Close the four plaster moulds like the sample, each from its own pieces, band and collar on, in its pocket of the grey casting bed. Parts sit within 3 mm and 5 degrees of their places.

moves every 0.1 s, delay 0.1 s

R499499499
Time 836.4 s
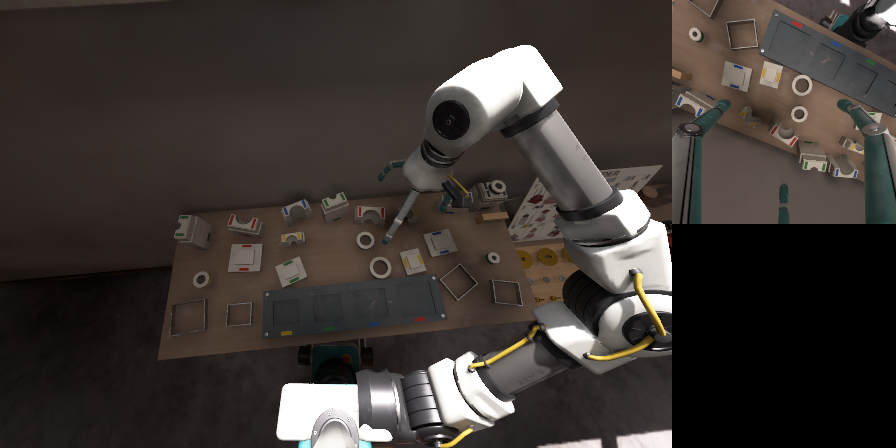C569 R542624307500600500400500501175t500404700i583548700m417548700e601584250

R499497498
R499493497e502501503
R499487497501500500500e501498503
R498481496e500493502
R498476496e499488501
R498471497e497483501
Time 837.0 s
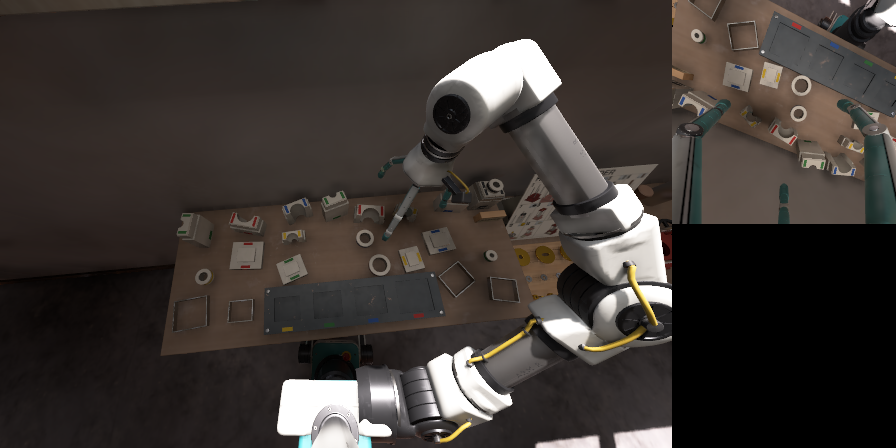C569 R542623310500600500400500501175t500404700i583548700m417548700e601586253

R499467497e495479499
R499467498e494478499
R499469499e495478498
R499469499501500500500e495477498
R499470499e495477497
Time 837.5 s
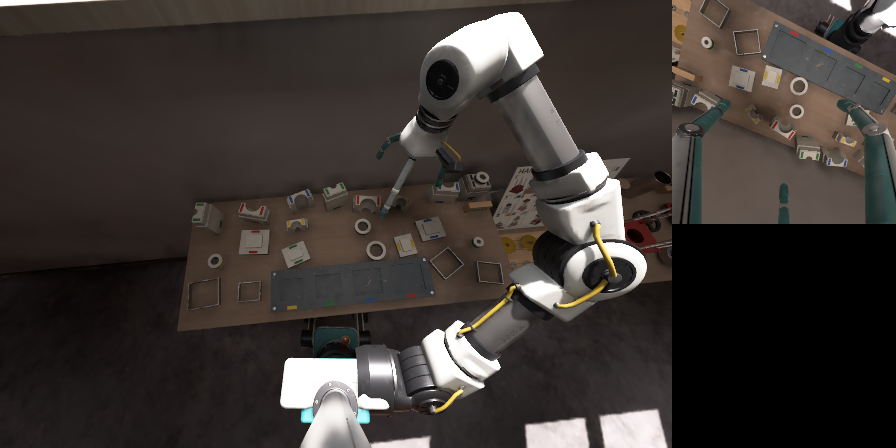C569 R542624326500600500400500501175t500404700i583548700m417548700e599590269

R499473499e495478497
R498477500e496480498
R498477500e497480498
R499475499e496478498
R499473498e496478498
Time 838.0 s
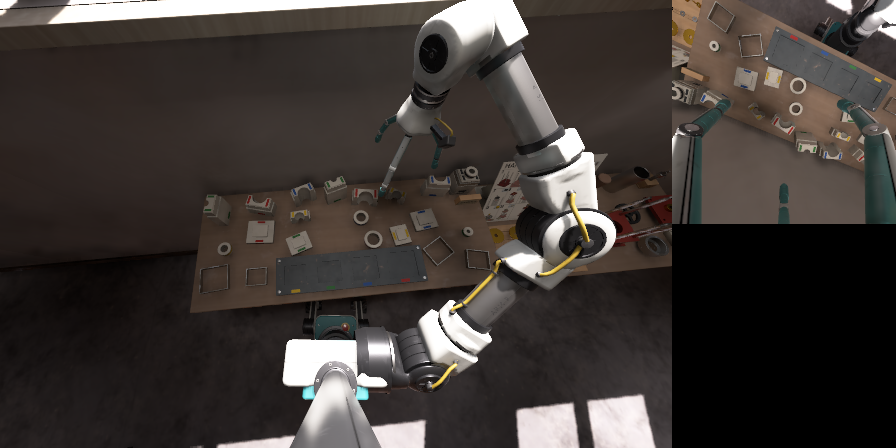C569 R542625340500600501400500501175t500404700i583548700m417548700e597592282

R499474499e496479498
R499475500e496480499
R499477500e496480499
R498477499e496480499
R498478499e497481499
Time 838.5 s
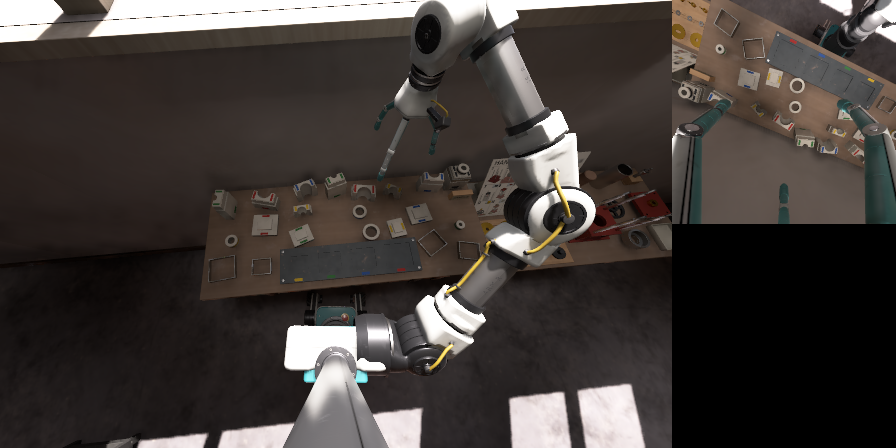C569 R542626352500600501400500501175t500404700i583548700m417548700e595594292

R498477499500500500500e497481500
R499477499e497481500
R499477500e497481500
R499478500e497481501
R499478500e498481501
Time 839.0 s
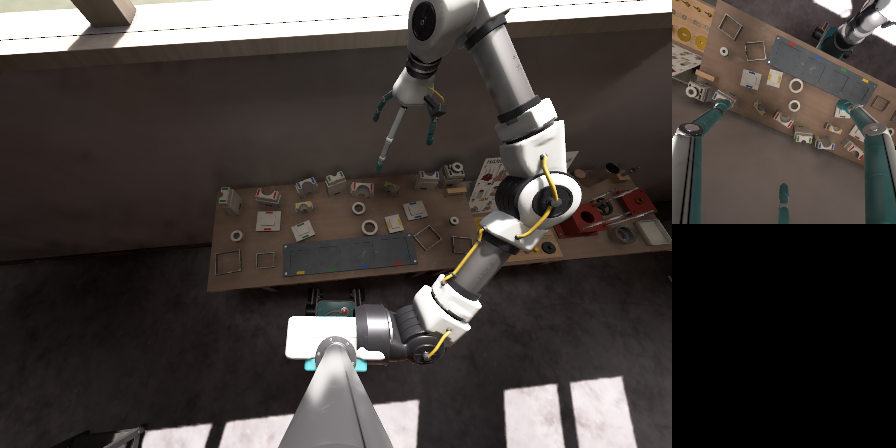C569 R542626360499600501400499501175t500404700i583548700m417548700e593595299

R499477499e498480501
R499476499e498480501
R498476499500500500500e498480501
R498476500e497479501
R498477500e498479501
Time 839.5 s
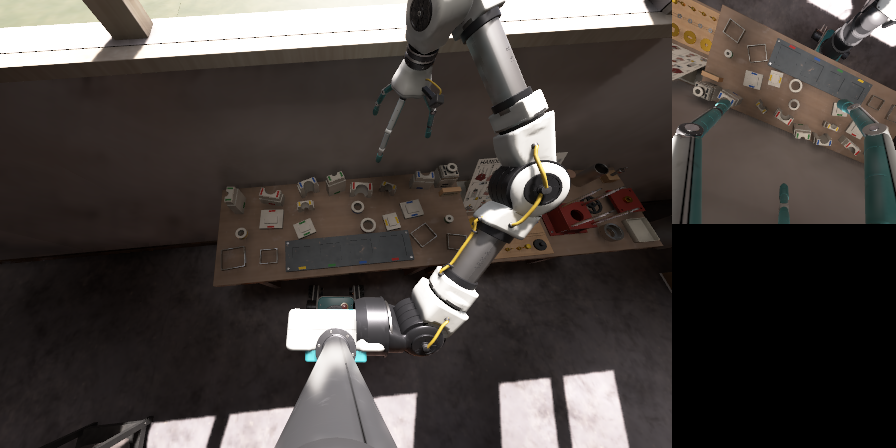C569 R542627367500600501400500501175t500404700i583548700m417548700e592596306

R499476499e498478500
R499477499e499479500
R499480499e500480500
R499485499e502482501
R498490499e502488501
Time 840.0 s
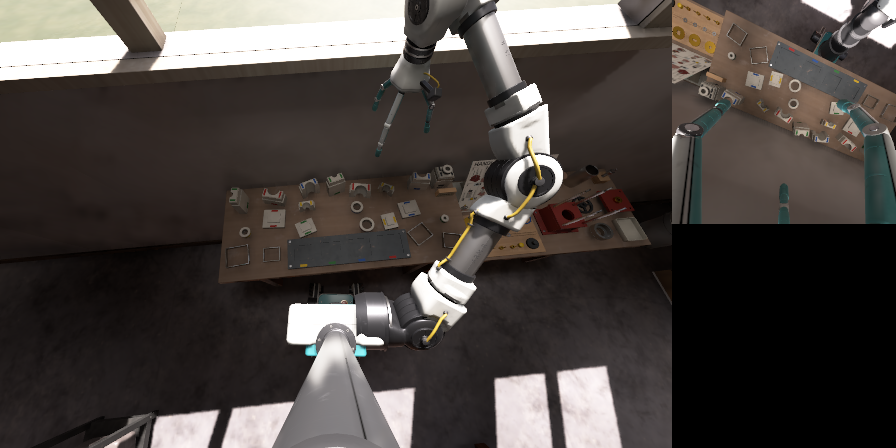C569 R542627372500600500400500501175t500404700i583548700m417548700e591596310

R499494499499500500500e502494502
hold
R499498499
hold
hold
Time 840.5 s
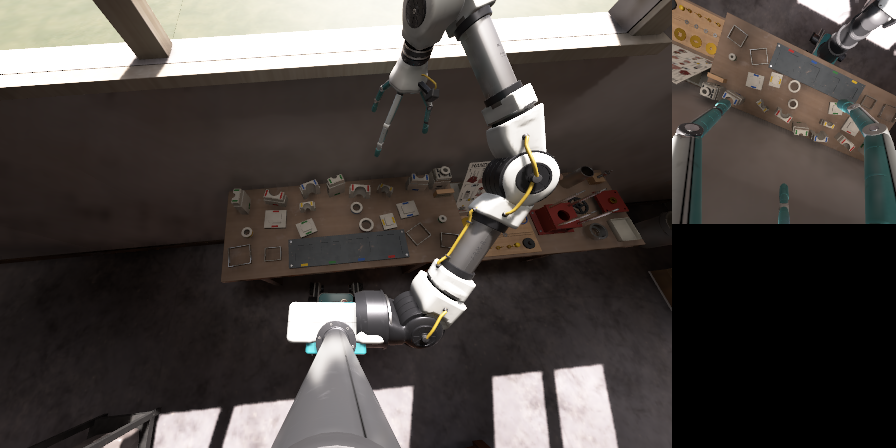C569 R542630373500600499400500501175t500404700i583548700m417548700e591597311

R498518498t500502500i498499500m502499500e509501495
R499538499501499499500t500508500i493496500m507496500e517502490
R503555498500497500500t500512500i490494500m510494500e525510491
R507560497500492500500t500511500i490495500m510495500
R515563496500484500500t500504501i495497501m505497501
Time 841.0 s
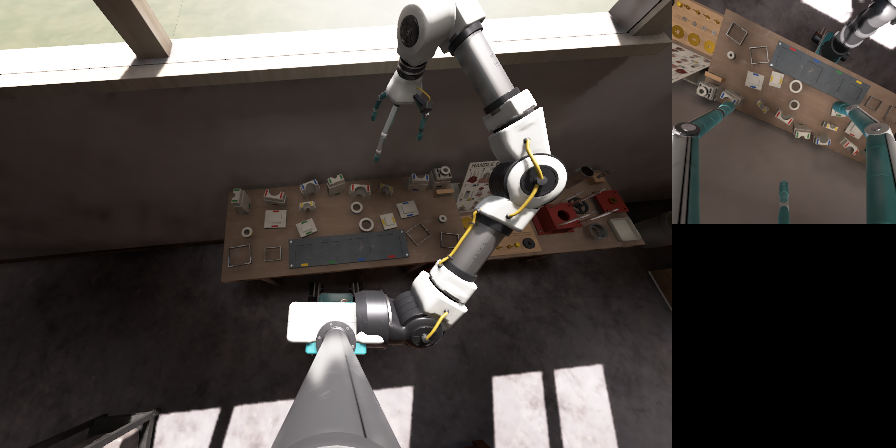C569 R542640374500600500400500500162t500413700i575543700m425543700e595598309

R522565494500476500500t500517502i479488503m521488503
R531566492500467500500t500503499i498499499m502499499
R538566491500460500500t500510501i487492501m513492501
R543566490500455500500t500493499i509505498m491505498e543541483
R544566490500453500500t500495499e541540479
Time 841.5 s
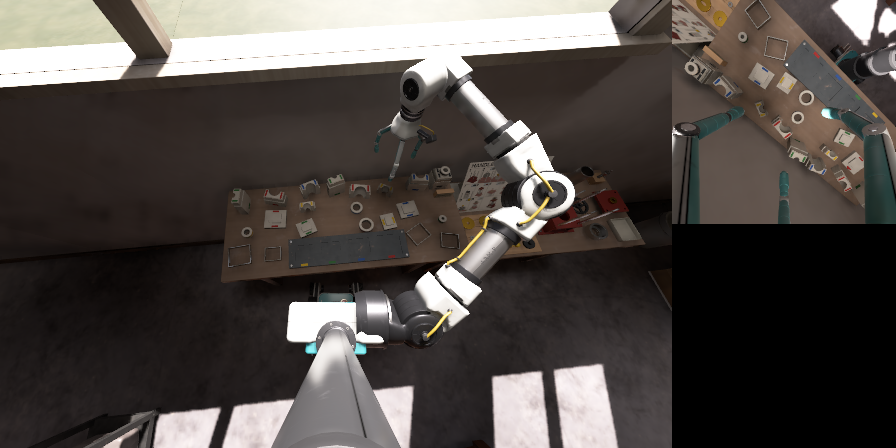C569 R553667372501600500407500464131t500426701i561536701m439536701e611611307

R544566490500453500500e537539478
R544566490500453500500e535541477
R544567490500453500500e532543477
R544566490500452500500
R544565490500453499500
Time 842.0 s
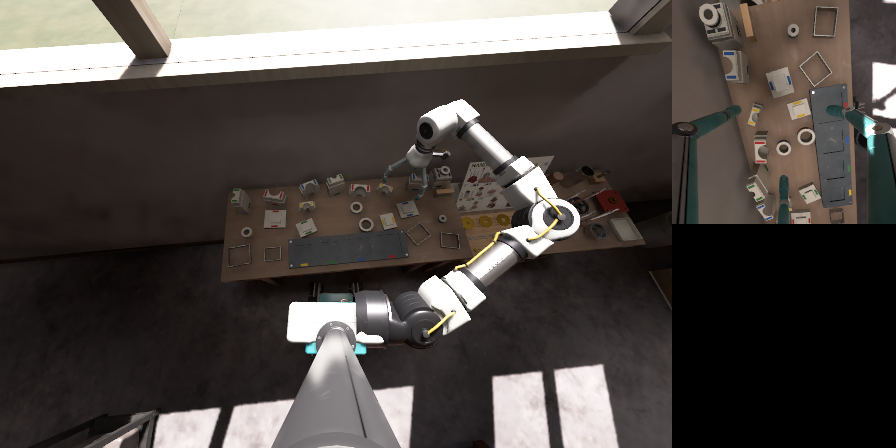C569 R571696368500600500450500413145t500421700i568539700m432539700e626628298

R543564490500454499500
R538563491500460499500
R531562492501467500500
R521559495501476500500
R513557496501485500500e503517497
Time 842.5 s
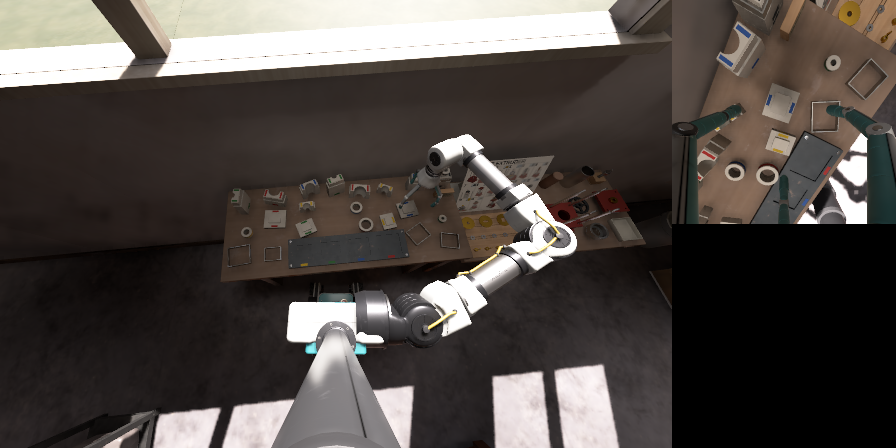C569 R588723365500600500509500400145t500421700i568539700m432539700e634642290

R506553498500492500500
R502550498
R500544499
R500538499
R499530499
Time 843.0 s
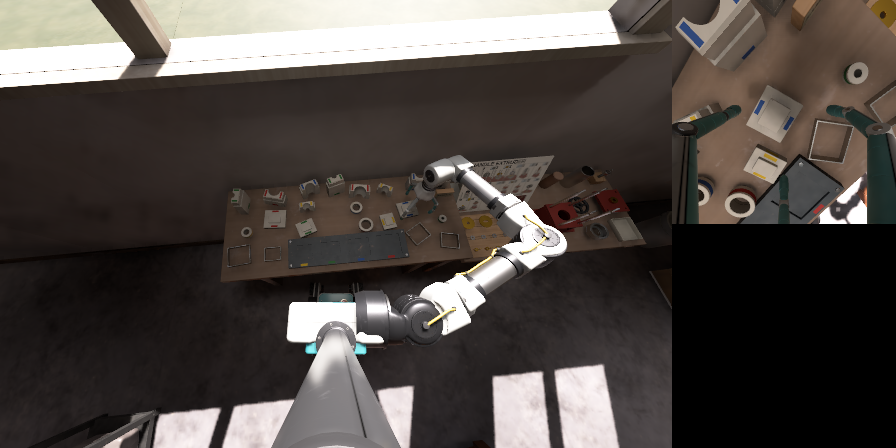C569 R592746364500600499523499403145t500421700i568539700m432539700e634648290

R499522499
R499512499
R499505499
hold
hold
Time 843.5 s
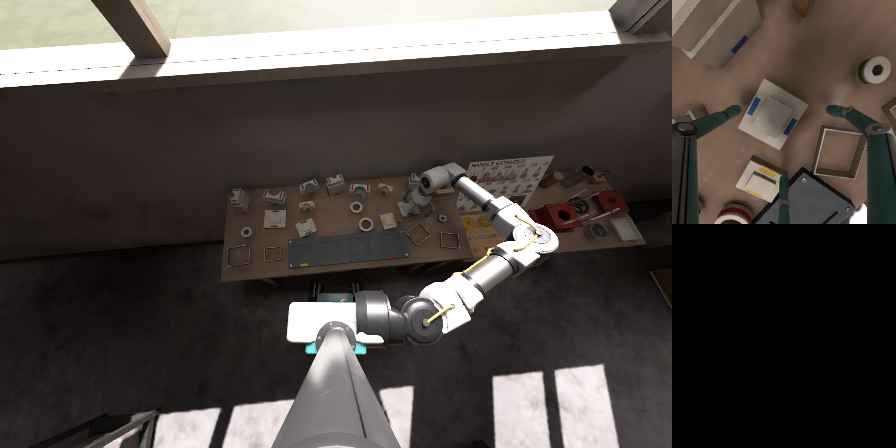C569 R592755365500600500523500403145t500421700i568539700m432539700e633651292

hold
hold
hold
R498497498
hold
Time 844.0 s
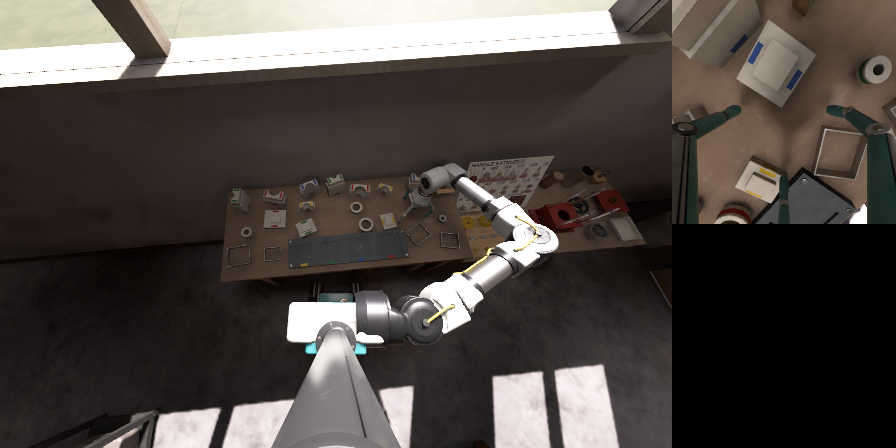C569 R592755365500600500523500403145t500421700i568539700m432539700e633651292

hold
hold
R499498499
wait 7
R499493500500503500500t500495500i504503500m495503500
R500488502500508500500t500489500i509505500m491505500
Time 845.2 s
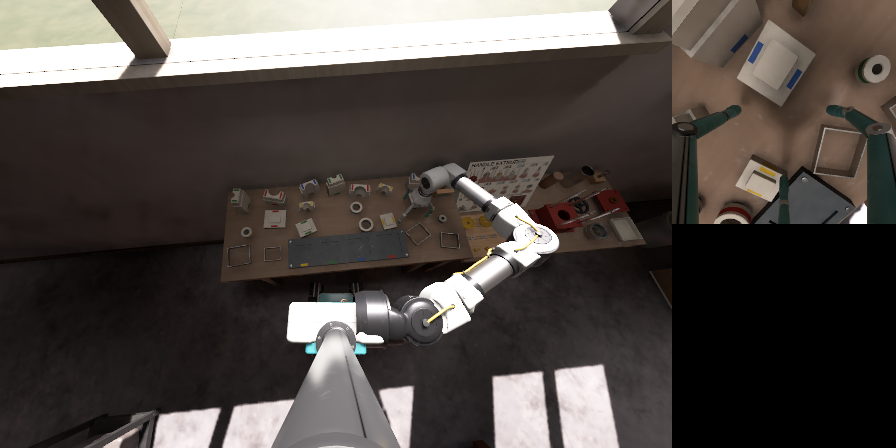C569 R592755364500600500523500403146t500421700i569540700m431540700e633651292

R501484506501516500500t500486500i513507500m488507500
R503484509501525499500
R504485512500534499500
R505486515500541500500e496495507
R506488517500545500500e494495510
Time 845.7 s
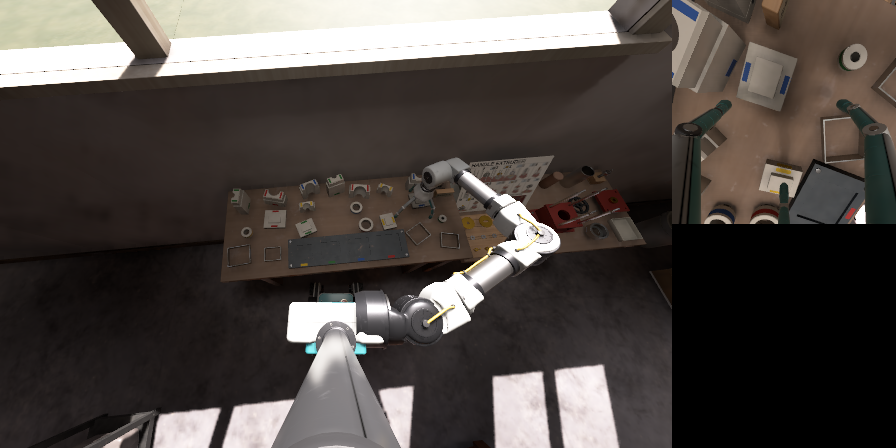C569 R593749368500600500492500400175t500405700i583547700m418547700e633650292

R507490517500547500500e494496510
R507493517500547500500e494497509
R507496517501547500500
R507497518501547500500
R507499517500547500500
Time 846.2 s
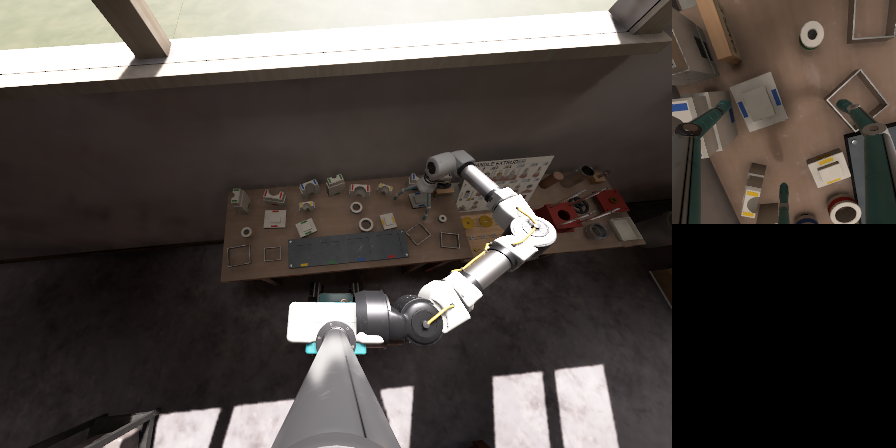C569 R596747375500600500431500428175t500405700i583547700m418547700e630648296

R506501516500543500500
R505503514500538499500
R504504510500529499500
R502505507501521499500
R501507503501512500500
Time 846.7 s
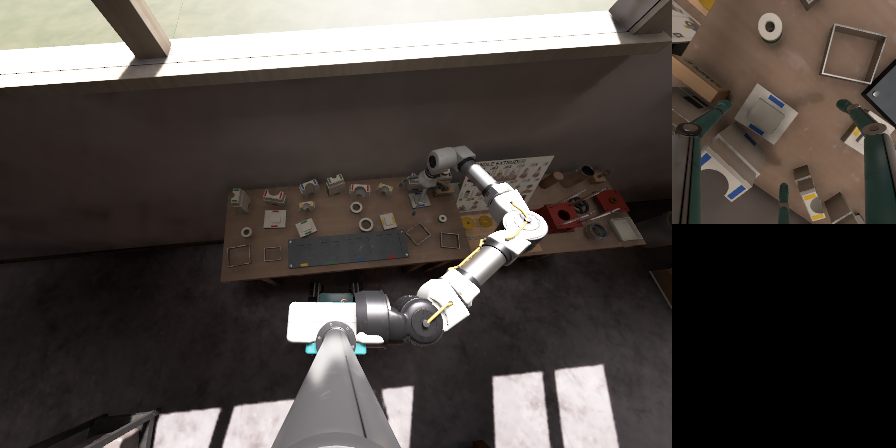C569 R599748382500600500403500475175t500405700i583547700m418547700e627649301

R500508501
R499509499
R499510499
R499509499
R499507499
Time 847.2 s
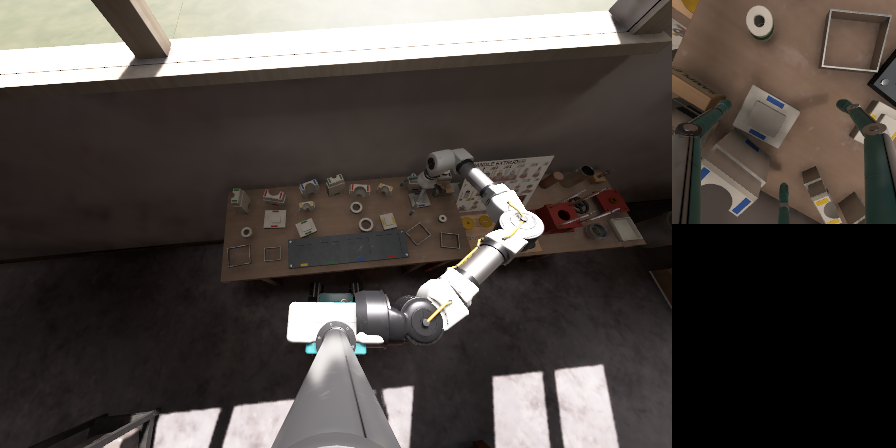C569 R599752382500600500402500483175t500405700i583547700m418547700e627651302

hold
hold
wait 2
Rt500498500i495498500m505497500
Ri486493504m514492504
R499499499t500499500i486492503m514492503
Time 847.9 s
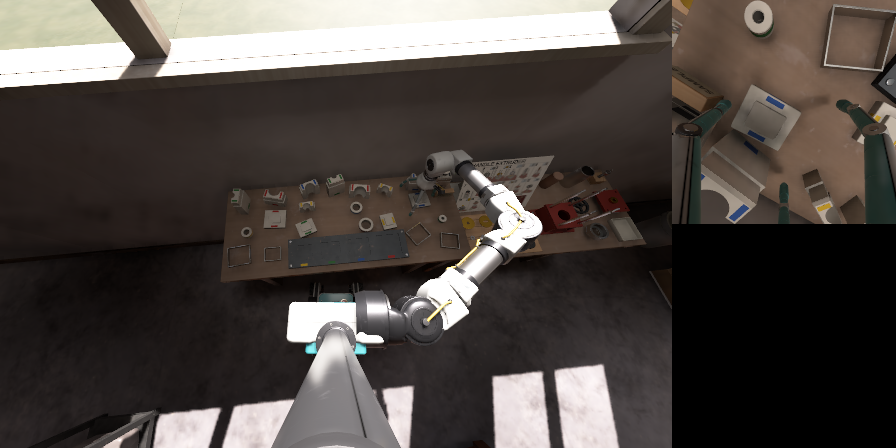C569 R599754382500600500402500482175t500404700i581547700m420546700e626651302

Ri487492502m513492502
Ri491495500m509495500
Ri492495500m508495500
Ri492495499m508495499
Ri492495499m508496499
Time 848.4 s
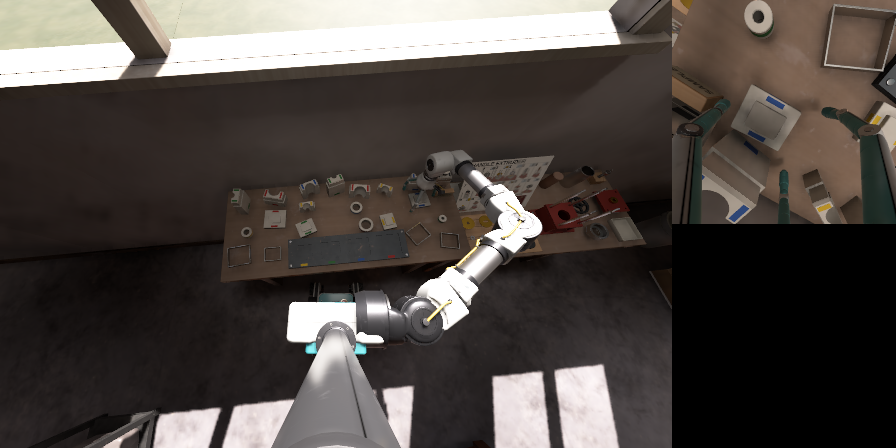C569 R599754383500600500402500482145t500403700i561535703m440535703e626652302

Ri492496499m507496499
Ri492496498m507496498
Ri493496498m507496498
Ri495497498m505497498
hold
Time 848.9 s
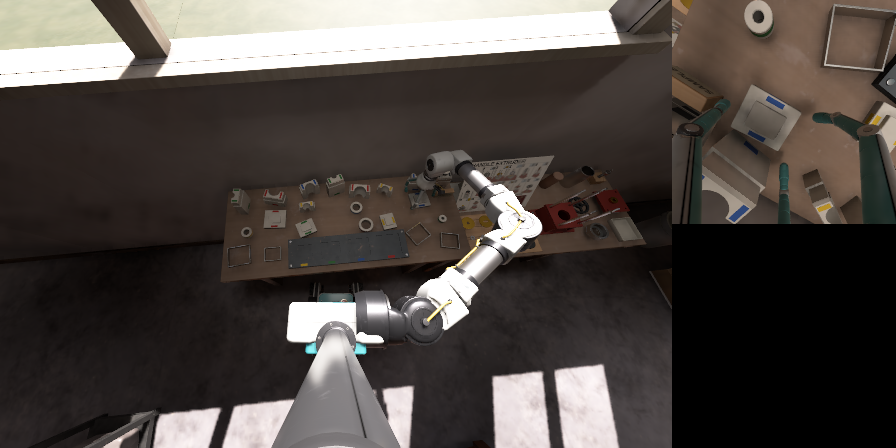C569 R599754383500600500402500482124t500403700i547527700m453527700e626652302

hold
R499501499
R500504500
R500511500
R500516500499500500500
R500517500
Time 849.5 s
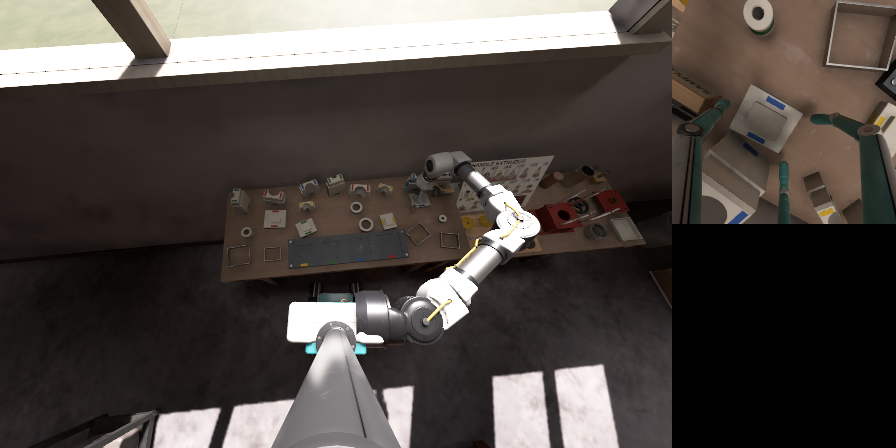C569 R600756383500600500402500482121t500403700i545526699m455526699e626652302

R499514500
R499508499
hold
hold
hold
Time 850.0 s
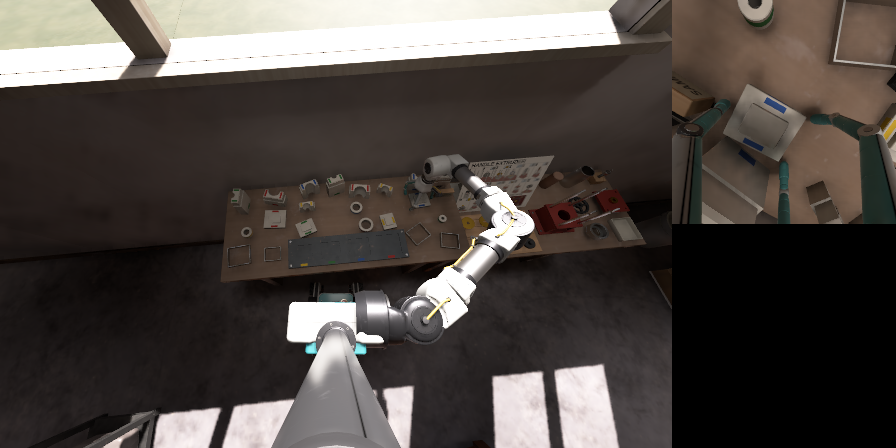C569 R600761383500600499402500482121t500403700i545526699m455526699e625655304

Rt500503499i490494500m510494500
Ri484491500m516491500
Rt500505499i485491500m515491500
Rt500508500i490494500m510494500
Rt500510501i489493500m512493500
Rt500512501i488492499m513491499
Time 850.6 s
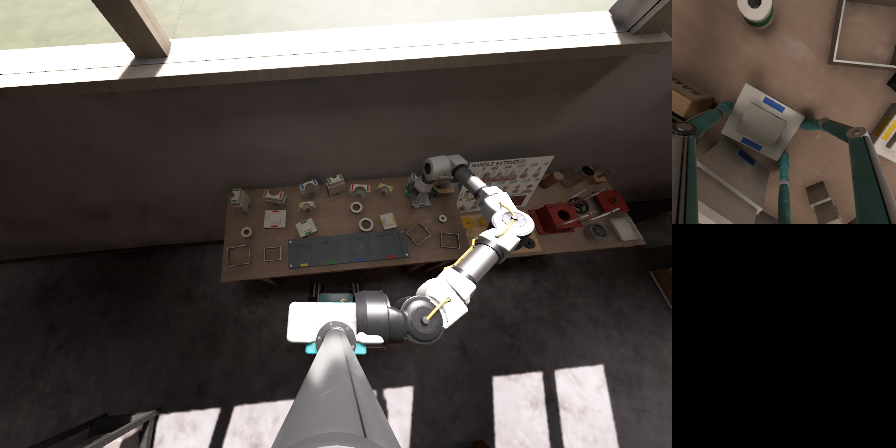C569 R600761383500600499402500482091t500410698i528517700m472517700e625655304

Rt500516502i488490498m513490498
Rt500521503i491488497m509489497
Rt500524504i495487497m505487496
Rt500524504i498486497m501486496
Rt500524504i501484496m497485496
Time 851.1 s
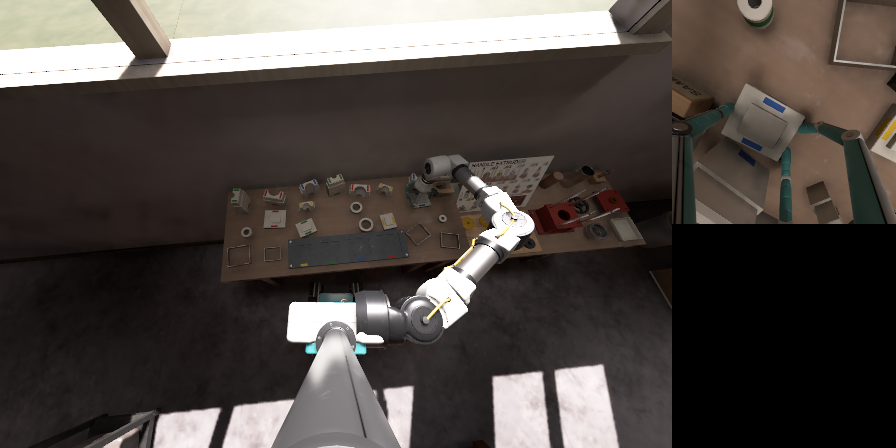C569 R600761383500600499402500482082t500413697i522516700m479516700e625655304

hold
hold
hold
R499490499
R499481499
R499468499e503486496
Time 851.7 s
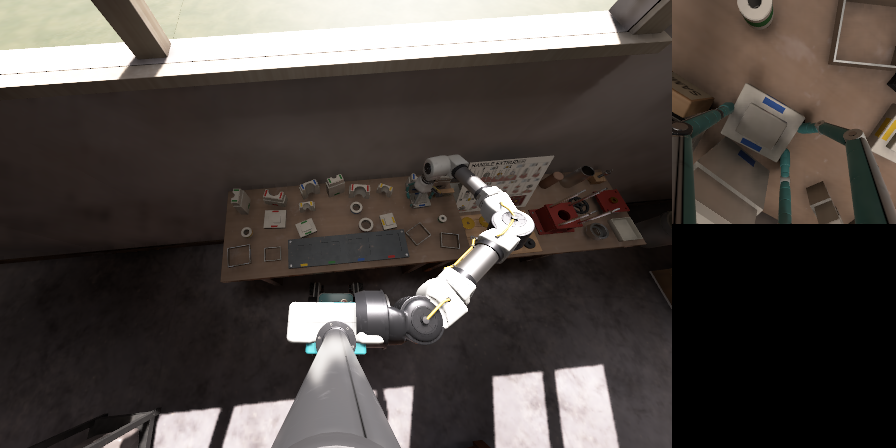C569 R600761383500600499402500482082t500412697i522516698m477515698e625655304

R498457499
R498448499
R498445498
R499445498500499500500
R497448497500497500500
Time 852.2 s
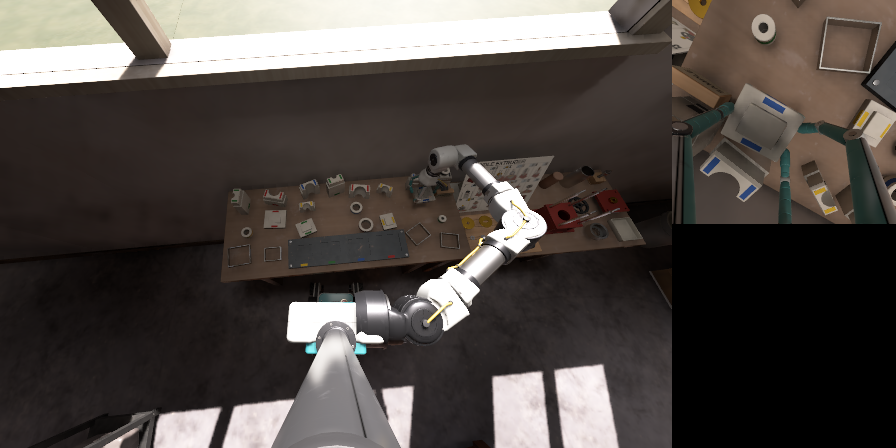C569 R600745383500600500402500483082t500412697i522516698m477515698e627648301

R494455494500493500500
R490462490500488500500
R484472484500480500500
R479478480500473500500e505493491
R475486476500467500500e506496490
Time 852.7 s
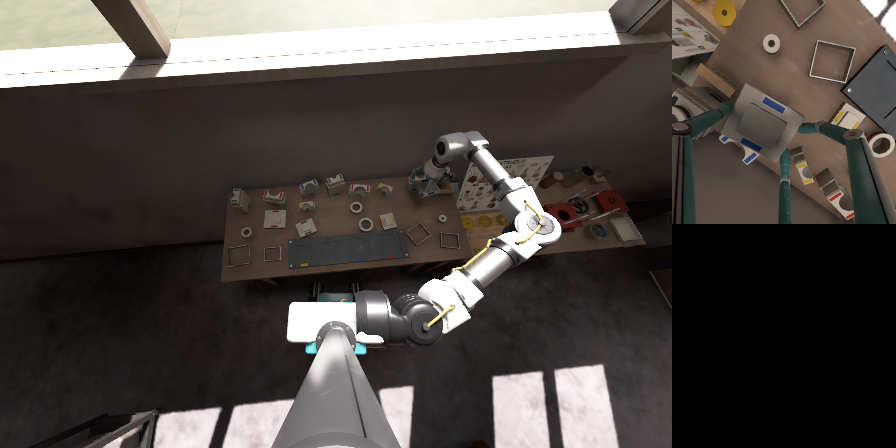C569 R597727380499600500405499470082t500412697i522516698m477515698e629642297

R473491473500464500500e507497488
R472496472500462501500e506500490
R471499471500461501500
R471502472499461501500
R470504472499461501500
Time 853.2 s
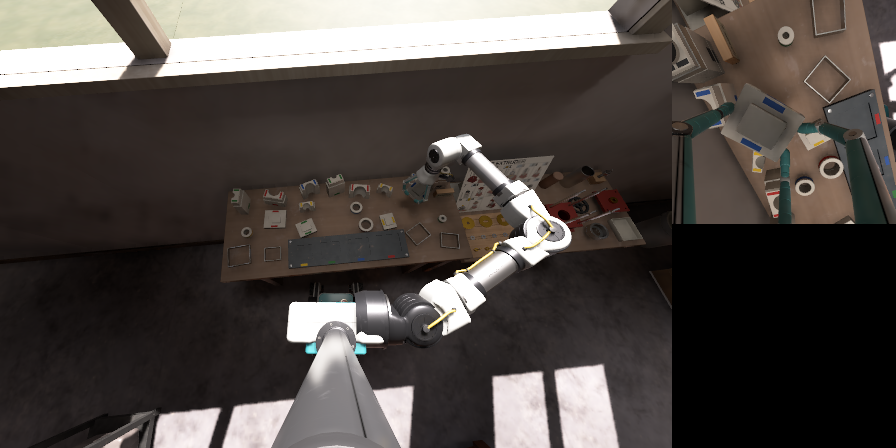C569 R586724370499600500432499427082t500412697i522516698m477515698e631641293

R470506472499461501500
R470508471499461501500
R471509471499461501500
R471509472499461501500e501501499
R471510472499461501500
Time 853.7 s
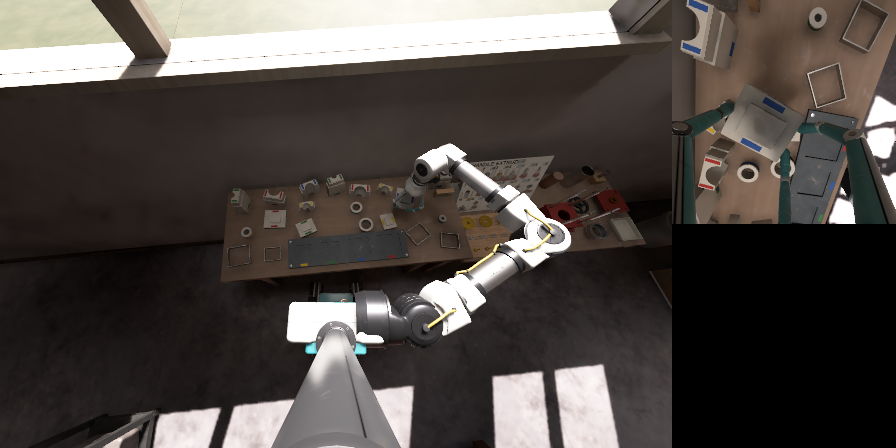C569 R574728358498600498482497402082t500412697i522516698m477515698e632642292

R470510472499461501500
R470511472499461501500
R471511472499461501500
R471512472499461501500
R471512472499461501500e494503510
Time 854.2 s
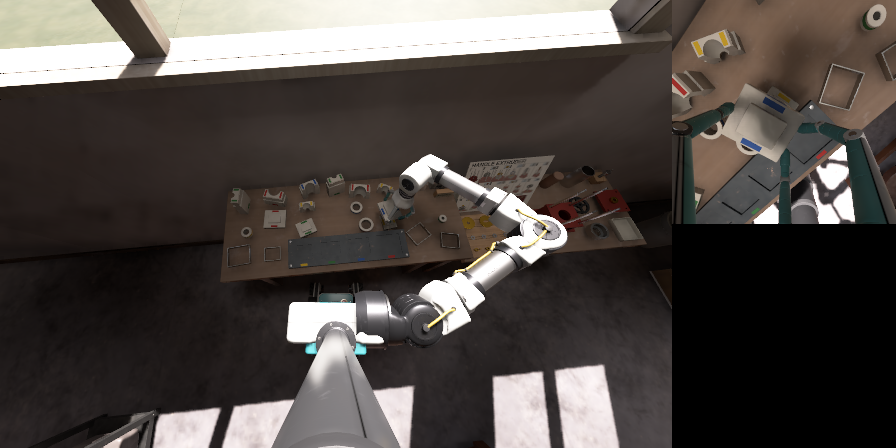C569 R563732347499600495538496408082t500412697i522516698m477515698e631643295

R470512472499461500500e492502513
R470512472499461500500e491501514
R470513471499461500500e487503517
R471513472499461500500e487503517
R470512471499461500500
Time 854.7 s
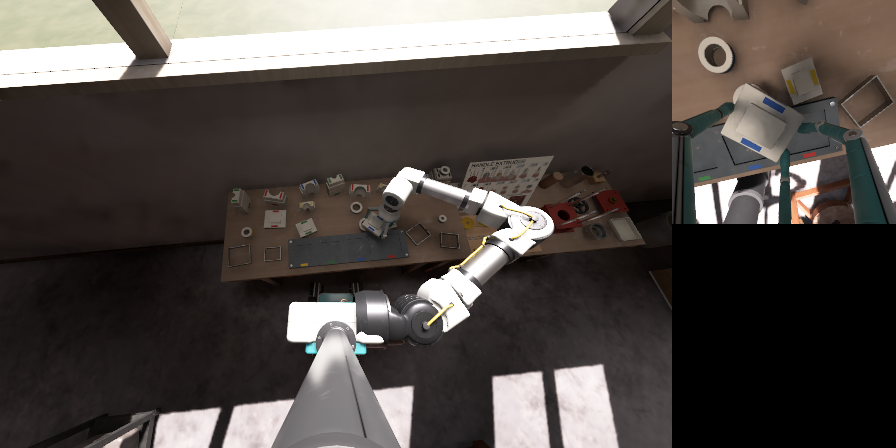C569 R551739335502600494582495443082t500412697i522516698m477515698e626644302

R471512472499462500500
R473512474499465500500
R476512477499468500500
R481512481499475500500
R486511486499482500500
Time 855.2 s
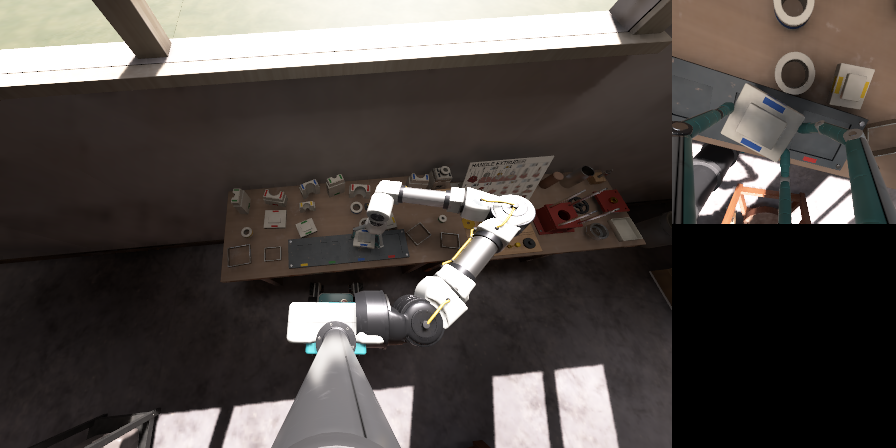C569 R541744324506600494600494493082t500412697i522516698m477515698e619645311

R491511491500489500500
R495511495
R498510498500498500500
R499510499e499504500
R499509499e499502500
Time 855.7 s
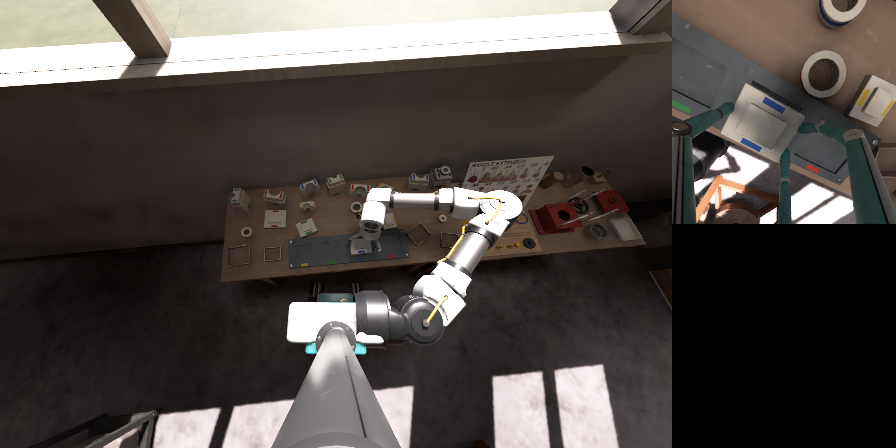C569 R537749321507600495599493510082t500412697i522516698m477515698e615648315

R499508499e500504499
R499506499e502504498
R499504499
R499502499
hold
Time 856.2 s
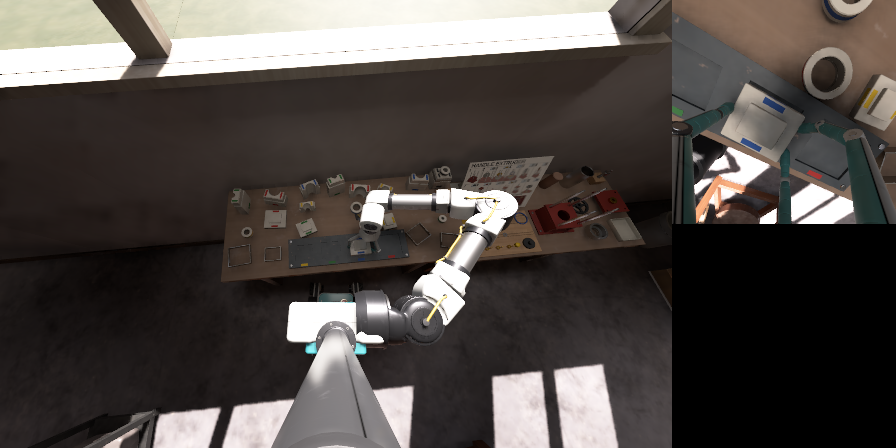C569 R537754321507600495599493510082t500412697i522516698m477515698e614650316

hold
hold
hold
R499500500
R500503500500499501500
R500505500
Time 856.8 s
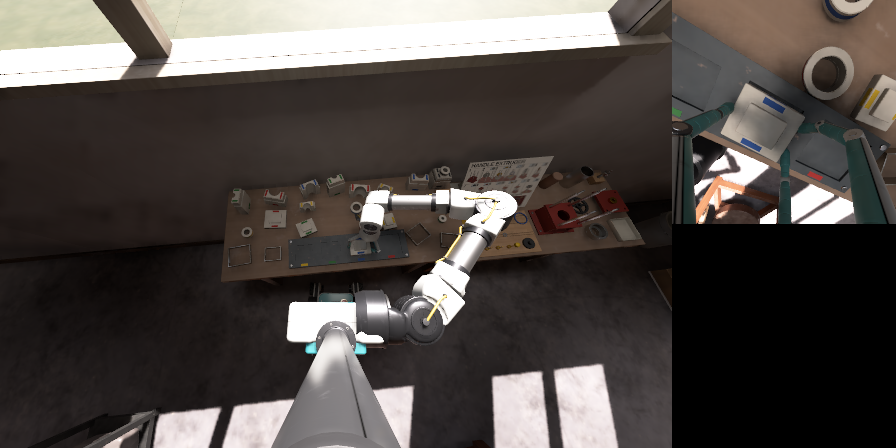C569 R537755321507600495599493510082t500412697i522516698m477515698e614650316

R500505500
R498503500
R497501501501500500500
R496500501
R497499501501500501500
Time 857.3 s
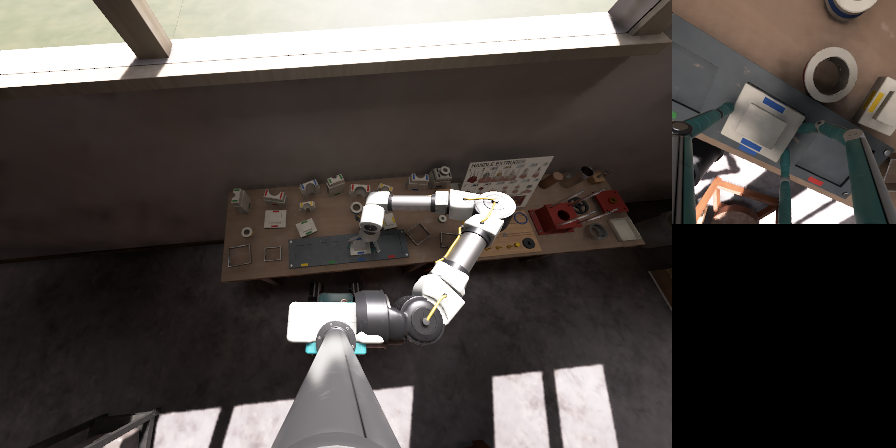C569 R537757322507600495599494511082t500412697i522516698m477515698e614651316

R499500499502500502500
R500501497503500503500
R501503496505500505500
R502504496505500505500
R502503497504500504500
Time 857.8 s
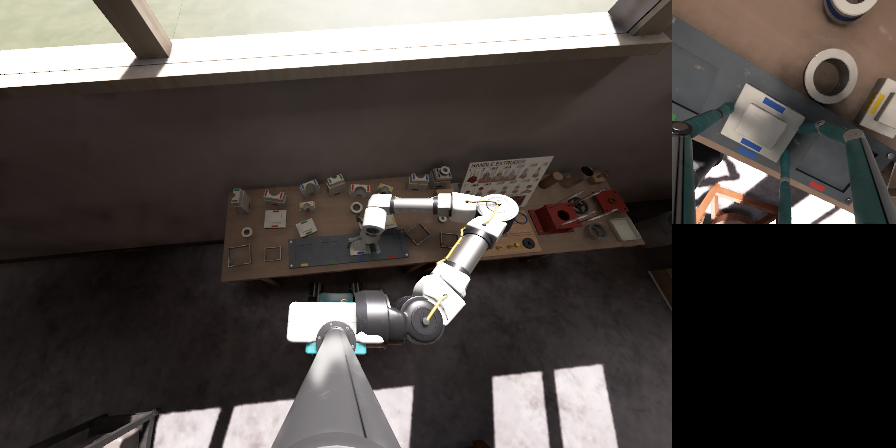C569 R537758322503600499599497511082t500412697i522516698m477515698e616652314

hold
hold
hold
Rt500497502i512507500m488507500
Rt500503504i519511502m481511502
Rt500506505i520512502m479512502
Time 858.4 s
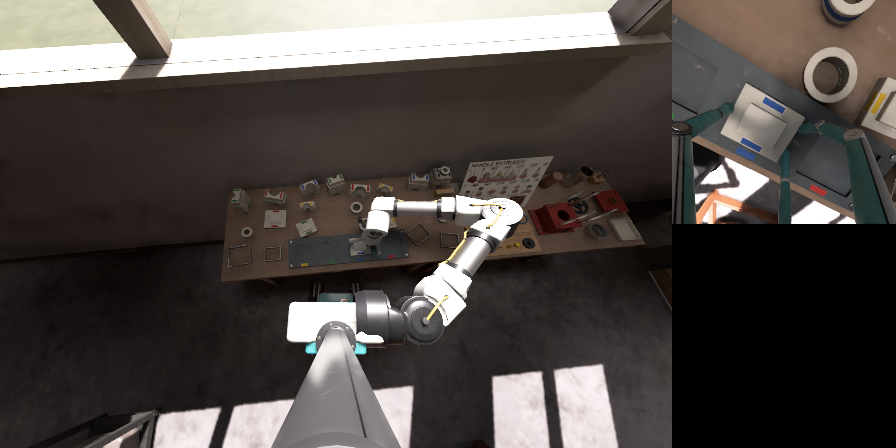C569 R538759322500600502599500511086t500411698i524517698m475516698e619653312

R499500498t500501503i518511500m480513501
Rt500493499i510506498m480512499
Rt500482494i503502498m483510497
Rt500476490
R499500499t500482492i498499500m502498498
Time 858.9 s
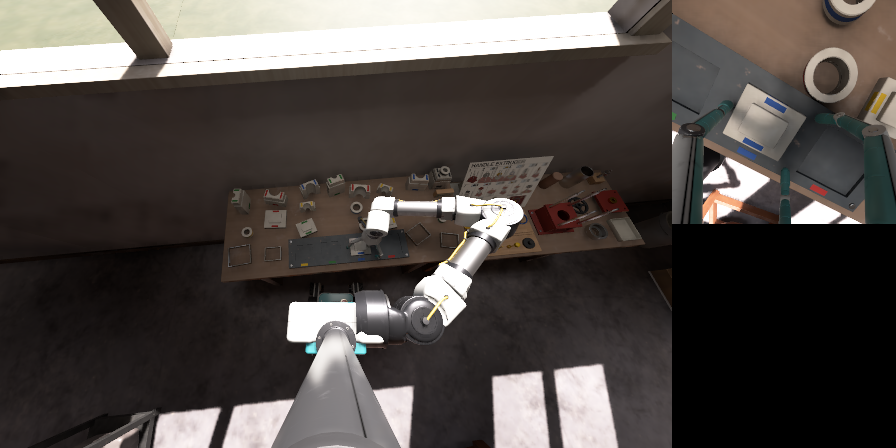C569 R538759322500600501599500511135t500403699i549531698m443535698e619653312

Rt500502501i500498501m510493501
Rt500513506m510493503
Rt500513506m506495503
Rt500507503i500499501m508493503
Ri500499500m512490502
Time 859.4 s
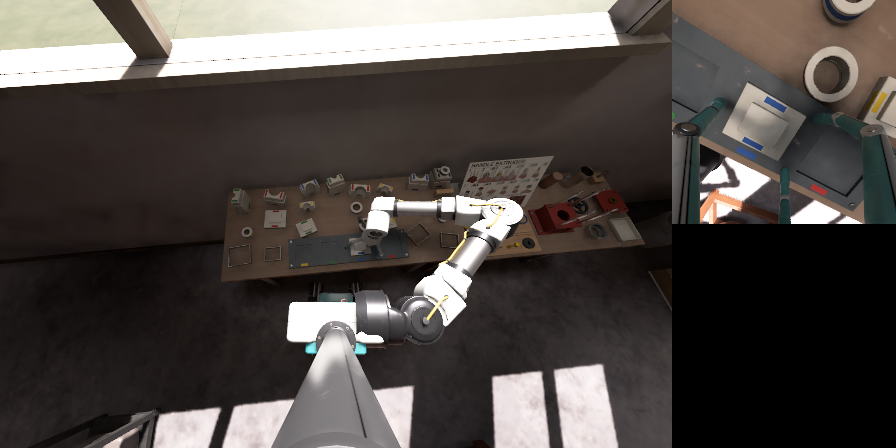C569 R538759322500600501599500511133t500399698i548529699m448532699e619653312

Rm514488502
R499497501m515487500
R499490501
R503479504m504497498
R510465509501499501500t500501500m491507499
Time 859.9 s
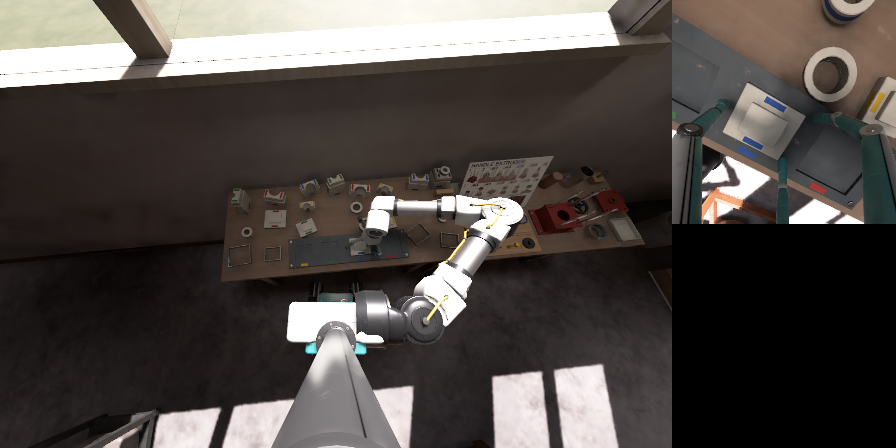C569 R538758322500600501599499511117t500402699i548528699m463518700e619652312

R520461520500497500500m487511499
R532465533500496500500m491508500e526482467
R543475545499495500500
R552486553499494500500
R556495555499493500500
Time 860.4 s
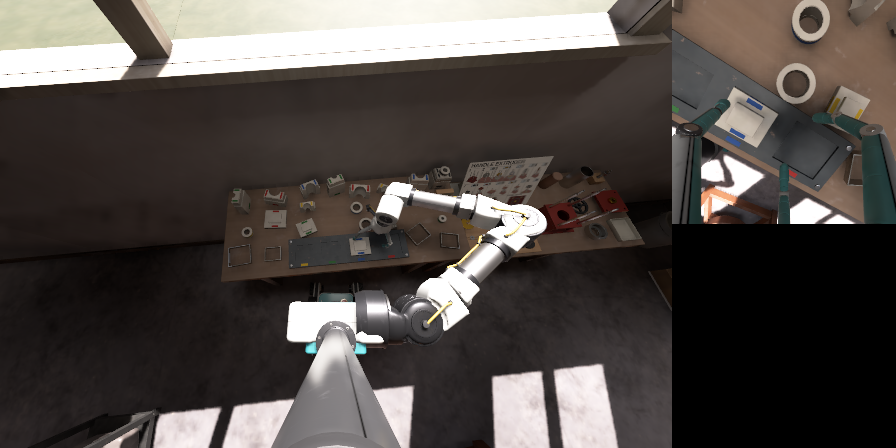C569 R547745332500600501599500515126t500403699i548528699m452528699e627646302

R554501553500494500500
R545506545500495500500
R534510534501496500500
R522513522501497499500
R511514512
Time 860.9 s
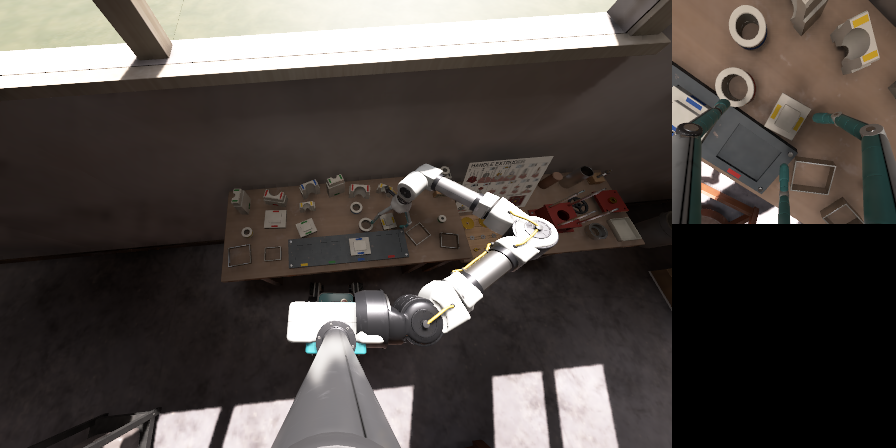C569 R567746353499600500597501523126t500403699i548528699m452528699e631648295

R503515504
R500514501
R499513499
R499512499e499502502
R498509499
